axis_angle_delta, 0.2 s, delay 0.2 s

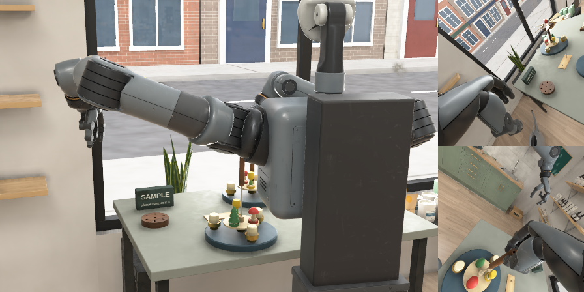R 430 106 271, -2 4 -100, -1 100 4, 6, tips 17 35 124, 25 58 125, 6 57 125, -14 43 56. L 459 529 312, 0 0 -100, -96 27 -1, 48, tips 17 -15 124, 26 -79 125, 6 -79 125, -13 -40 67. Base. Camera -1096 447 670, 96 -17 -24, -17 -98 1

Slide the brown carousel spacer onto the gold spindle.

right position: 0.0 0.0 -6.5; rotation: 0.24 -0.95 0.18 0.1; gripper: 0.0; thumb: 0.1 1.1 -0.3; index: -0.1 -0.8 -0.3; middle: 0.0 -0.5 -0.2; ring: 0.0 0.0 0.0
left gripper: 4.8; thumb: 0.0 0.0 0.0; index: 0.0 0.0 0.0; middle: 0.0 0.0 0.0; ring: 0.0 0.0 0.0
base: 0.0 0.0 0.0
